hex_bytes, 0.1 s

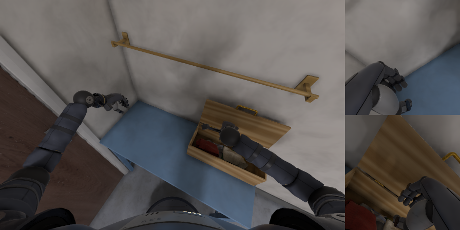R 271 627 354, 9 99 7, 45 -10 89, 28, tips 15 26 124, 21 68 125, 4 68 125, -13 69 122, -28 71 109. L -273 558 478, 14 99 8, -45 14 -88, 24, tips 15 -27 124, 21 -66 125, 4 -66 126, -13 -66 122, -28 -69 109. Base. Head 0 52. Camera 836, 0 79 61, 100 0 0

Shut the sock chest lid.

7DD80E7B47B47E481DB66800800800800800800800800800800800800800800800800800800800800800BEB800800800800800800800800800800800800800800800800800800800800
